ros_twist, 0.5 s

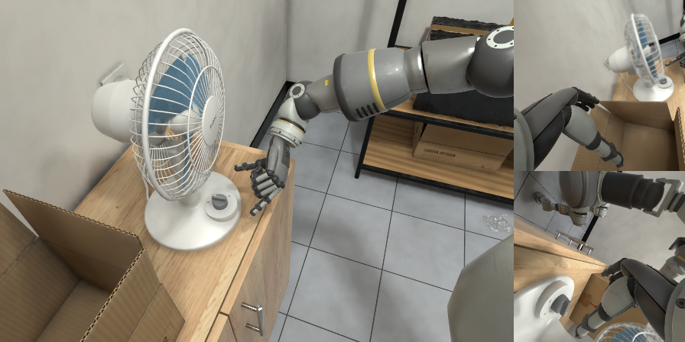R 608 111 100, 17 86 -48, -98 9 -19, 61, tips 13 -11 103, 13 89 104, 5 37 63, -8 34 56, -18 32 50. L 464 412 381, 0 0 -100, -100 0 0, 81, tips 13 10 103, 18 -89 104, 3 -90 105, -11 -90 102, -24 -88 86. Camera 211 236 627, 62 -23 -75, -40 -91 -5

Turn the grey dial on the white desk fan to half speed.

right_twist: {linear: {x: 0.046, y: 0.013, z: -0.052}, angular: {x: -0.14, y: 0.39, z: -0.47}}
right_gripper: {position: 0.061}
right_thumb: {thumb_x: 0.000, thumb_y: 0.000, thumb_z: 0.000}
right_index: {index_x: 0.000, index_y: 0.000, index_z: 0.000}
right_middle: {middle_x: 0.000, middle_y: 0.000, middle_z: 0.000}
right_ring: {ring_x: 0.000, ring_y: 0.000, ring_z: 0.000}
right_little: {little_x: 0.000, little_y: 0.000, little_z: 0.000}
left_twist: {linear: {x: 0.000, y: 0.000, z: 0.000}, angular: {x: 0.00, y: 0.00, z: 0.00}}
left_gripper: {position: 0.081}
left_thumb: {thumb_x: 0.000, thumb_y: 0.000, thumb_z: 0.000}
left_index: {index_x: 0.000, index_y: 0.000, index_z: 0.000}
left_middle: {middle_x: 0.000, middle_y: 0.000, middle_z: 0.000}
left_ring: {ring_x: 0.000, ring_y: 0.000, ring_z: 0.000}
left_little: {little_x: 0.000, little_y: 0.000, little_z: 0.000}
